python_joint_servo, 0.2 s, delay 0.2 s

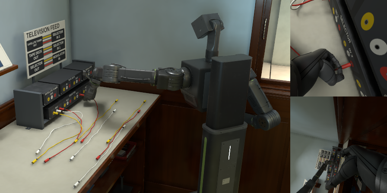R joints -48 10 7 126 131 -57 1, 245 -115 63, 2 86 50, 98 8 -18, 81, tips 13 -11 103, 18 89 104, 4 90 105, -10 90 102, -23 87 86. L joints 97 62 -115 76 -105 57 0, 617 489 45, 81 -4 -58, 49 -49 72, 0, tips 14 -30 91, 16 -45 92, 5 -36 62, -8 -34 55, -18 -33 50. Torso joints 631. Base. Camera -1489 1172 892, 83 -43 -36, -45 -89 3
right.servo_j([-0.846, 0.176, 0.114, 2.205, 2.292, -0.998, 0.017])
right.gripper.move(0.081)
right.move_thumb(0.013, -0.011, 0.103)
right.move_index(0.018, 0.089, 0.104)
right.move_middle(0.004, 0.090, 0.105)
right.move_ring(-0.010, 0.090, 0.102)
right.move_little(-0.023, 0.087, 0.086)
left.servo_j([1.691, 1.079, -2.010, 1.327, -1.836, 0.991, 0.000])
left.gripper.move(0.000)
left.move_thumb(0.014, -0.030, 0.091)
left.move_index(0.016, -0.045, 0.092)
left.move_middle(0.005, -0.036, 0.062)
left.move_ring(-0.008, -0.034, 0.055)
left.move_little(-0.018, -0.033, 0.050)
torso.move(0.631)
base.move(0.000, 0.000, 0.000)

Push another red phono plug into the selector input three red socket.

right.move_thumb(0.013, -0.010, 0.103)
right.move_middle(0.003, 0.090, 0.105)
right.move_ring(-0.011, 0.090, 0.102)
right.move_little(-0.024, 0.088, 0.086)
left.servo_j([1.690, 1.076, -2.009, 1.319, -1.833, 0.990, -0.005])
left.move_thumb(0.017, -0.051, 0.076)
left.move_index(0.021, -0.025, 0.076)
left.move_middle(0.005, -0.036, 0.059)
left.move_ring(-0.008, -0.034, 0.053)
left.move_little(-0.017, -0.033, 0.048)
